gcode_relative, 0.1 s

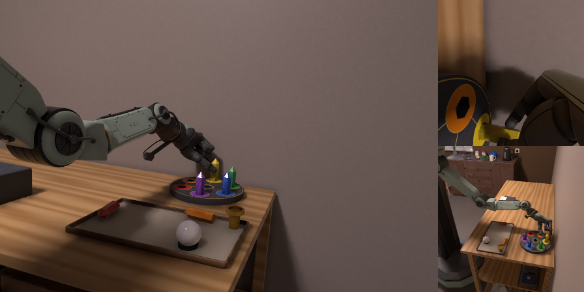R 924 91 867, 47 -63 -62, 82 58 4, 7, tips 20 38 148, 21 74 149, 8 54 76, -14 52 67. Base. Camera 104 -469 1098, 82 54 -16, 56 -83 7

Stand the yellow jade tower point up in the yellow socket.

G91 G1 X0.1 Y0.0 Z-1.5 A0.0 B0.0 C0.0 S0.0
